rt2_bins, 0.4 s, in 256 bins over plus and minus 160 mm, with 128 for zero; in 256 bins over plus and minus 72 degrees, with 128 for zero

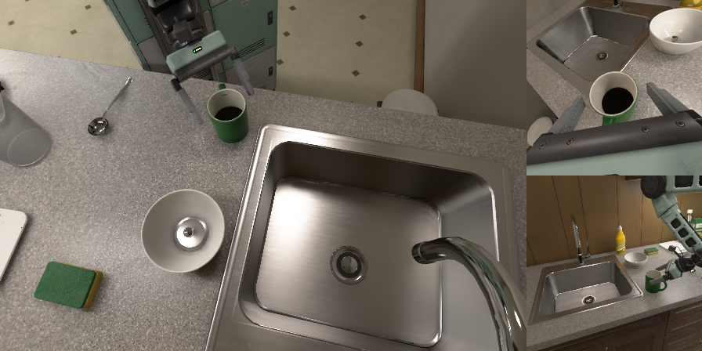R 554 -194 258, 79 1 -61, 2 -100 1, 110. Camera 897 -307 753, -32 18 -93, 55 84 -3

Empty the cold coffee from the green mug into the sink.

0 135 127 112 128 129 128 1
